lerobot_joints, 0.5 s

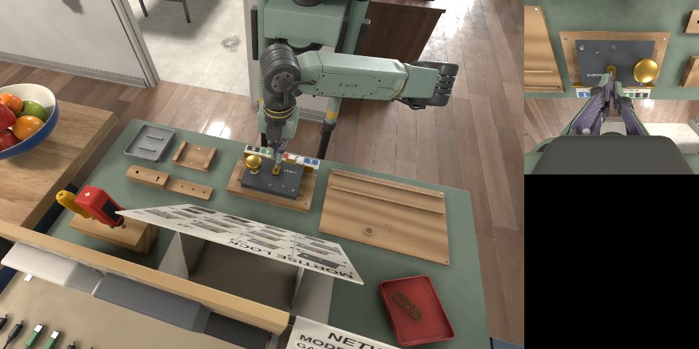R joints -74 106 57 132 56 103 114, 515 15 130, 0 1 -100, 0 -100 -1, 3. Torso joints 603. Base. Camera 931 109 687, -51 -17 -84, -28 96 -2
{"j1.pos": -74.1, "j2.pos": 105.9, "j3.pos": 56.6, "j4.pos": 131.7, "j5.pos": 55.6, "j6.pos": 102.6, "j7.pos": 113.7, "grip.pos": 3, "t1.pos": 603.4, "forward.pos": 0.0, "left.pos": 0.0, "turn_left.pos": 0.0}

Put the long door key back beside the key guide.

{"j1.pos": -74.4, "j2.pos": 103.5, "j3.pos": 60.1, "j4.pos": 134.9, "j5.pos": 59.3, "j6.pos": 100.5, "j7.pos": 113.0, "grip.pos": 0, "t1.pos": 603.5, "forward.pos": 0.2, "left.pos": -0.1, "turn_left.pos": 0.0}
